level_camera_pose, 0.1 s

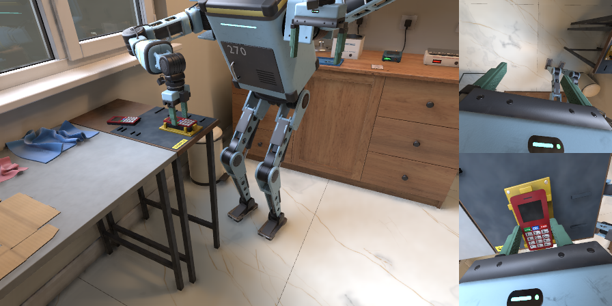R -203 483 1053, 1 100 0, 46 0 89, 57. L 215 194 790, 0 100 0, -76 0 65, 110. Base. Camera 1288, -1 52 85, 100 3 0
R449621513501600500546500589057 L554549448500600500424500565110 B500500500

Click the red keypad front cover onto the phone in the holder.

R449622513501600500546500589048
